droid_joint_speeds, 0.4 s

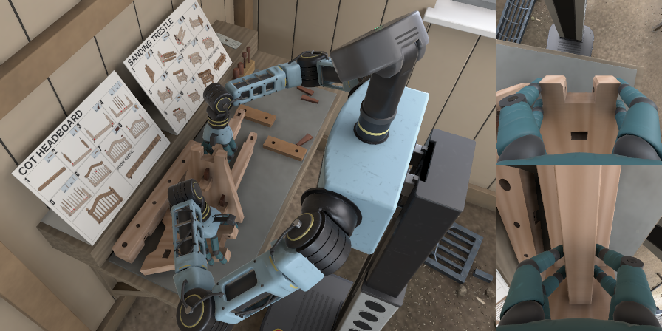R joints 55 34 -67 95 -110 86 46, 469 -90 160, -3 19 -98, -99 -15 0, 29, tips 18 -22 130, 19 23 131, -19 23 131, -19 -22 131. L joints 42 41 -64 105 75 -100 -22, 334 143 123, -39 -6 -92, -17 99 1, 93, tips 18 55 132, 19 -54 132, -19 -61 132, -19 62 132. Torso joints 812. Base. Camera 37 609 1201, 26 -55 -80, -91 -42 0

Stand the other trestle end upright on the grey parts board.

[0.00, 0.00, 0.00, 0.00, 0.00, -0.01, 0.00, 0.87, 0.000, 0.000, 0.000, 0.000, 0.000, 0.000, 0.000, 0.000, 0.000, 0.000, 0.000, 0.000, 0.18, -0.08, 0.06, -0.34, 0.63, -0.03, 0.36, 0.30, 0.000, 0.000, 0.000, 0.000, 0.000, 0.000, 0.000, 0.000, 0.000, 0.000, 0.000, 0.000, 0.003, 0.000, 0.000, 0.000]
